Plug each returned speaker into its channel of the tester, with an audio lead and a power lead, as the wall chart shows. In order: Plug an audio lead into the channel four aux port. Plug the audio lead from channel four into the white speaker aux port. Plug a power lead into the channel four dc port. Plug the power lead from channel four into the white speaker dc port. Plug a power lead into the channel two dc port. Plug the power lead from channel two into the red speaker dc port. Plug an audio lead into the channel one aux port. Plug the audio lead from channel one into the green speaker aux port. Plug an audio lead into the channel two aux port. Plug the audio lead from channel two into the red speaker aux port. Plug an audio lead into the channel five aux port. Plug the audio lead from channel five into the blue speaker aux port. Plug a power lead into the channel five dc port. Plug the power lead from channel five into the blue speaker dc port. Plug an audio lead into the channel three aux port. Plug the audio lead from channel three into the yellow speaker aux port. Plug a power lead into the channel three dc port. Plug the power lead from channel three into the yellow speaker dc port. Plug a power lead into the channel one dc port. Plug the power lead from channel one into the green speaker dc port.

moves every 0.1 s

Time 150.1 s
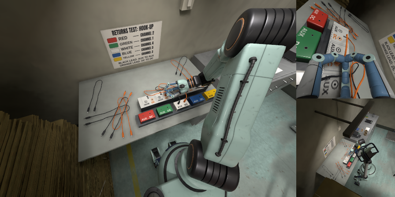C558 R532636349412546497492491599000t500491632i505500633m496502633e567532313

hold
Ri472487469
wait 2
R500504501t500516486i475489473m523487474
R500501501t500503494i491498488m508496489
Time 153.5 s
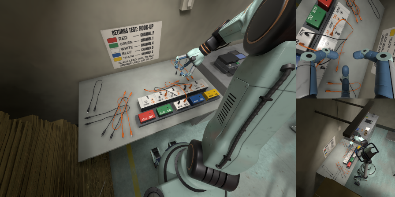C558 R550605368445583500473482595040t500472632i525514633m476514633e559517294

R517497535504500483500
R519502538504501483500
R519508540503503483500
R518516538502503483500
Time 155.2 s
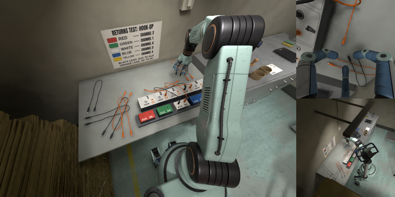C558 R566635397500600500473500596040t500472632i525514633m476514633e556537319

R495516496500494500500
R493522494500491500500m505498500
R491524494500490500500t500503500i496498500m504497500
R490527493500489500500i497498500m503498500
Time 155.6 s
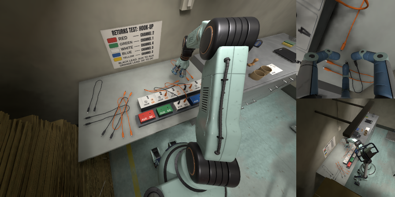C558 R563644395500600500461500592029t500477632i520511633m481511633e554538321

R491528493500488500500t500503500
R492528494500490500500t500501499i496498498m503498498
R493525495500493500500t500506497i490494494m510494494
R495521496t500501499i497498498m503498498
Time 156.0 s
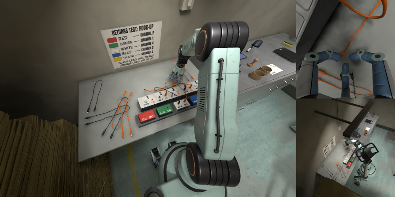C558 R560655392500600500448500586020t500480631i515509631m485509631e553542323

R497519497t500500502i503501502m498501502
R498515499t500498502
R499510500
R500505500m498501501
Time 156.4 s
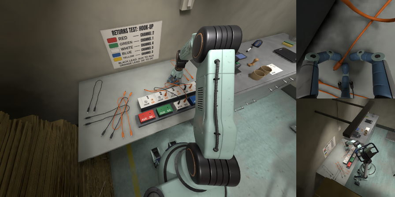C558 R559662392500600500448500585022t500480632i516509632m484509632e553544326

hold
Ri501501501m498501501
Ri501502501
Rt500500501m498502501
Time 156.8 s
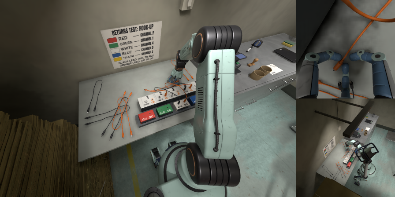C558 R559662392500600500448500585022t500480632i516509632m484509632e553544326

Ri502502501
Rm497502501
Rt500499501
Rt500504501i497499501m502498501
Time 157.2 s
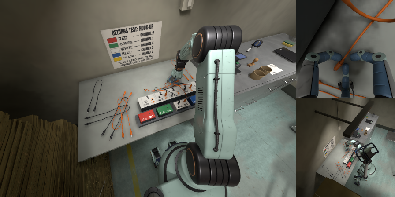C558 R559662392500600500448500585023t500481632i517510632m483510632e553544326

Ri497498501m503498501
hold
Rt500504500i496498500m504498500
Ri496498500m504498500
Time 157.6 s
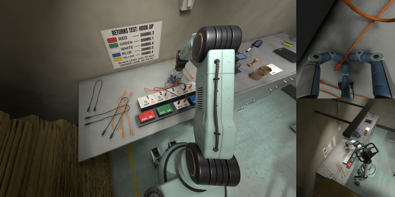C558 R559662392500600500448500585015t500485632i514508632m486508632e553544326

Rt500503500i496498500m504498500
Rt500503501i497498501m504498501
Rt500498501i497498501m503498501
Ri496497500m504497500
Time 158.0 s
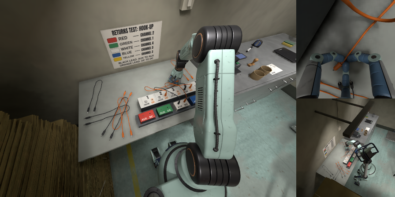C558 R559662392500600500448500585008t500488632i510506632m490507632e553544326

Ri496497500m499500500
Rt500499500i496497500
Ri496498500
Ri496498500
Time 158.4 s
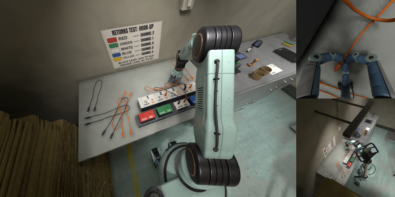C558 R559662392500600500448500585005t500486632i506504632m490506632e553544326

Ri496498501
hold
Ri496498500
Rt500503499i497498498m503498498
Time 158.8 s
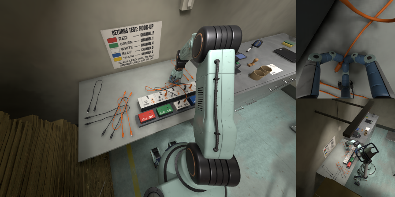C558 R559662392500600500448500585005t500486632i504502633m489506632e553544326

Rt500509495i489494491m511493492
Rt500515490i483490482m518489484
Rt500516488i480488479m519489482
Rm518490483
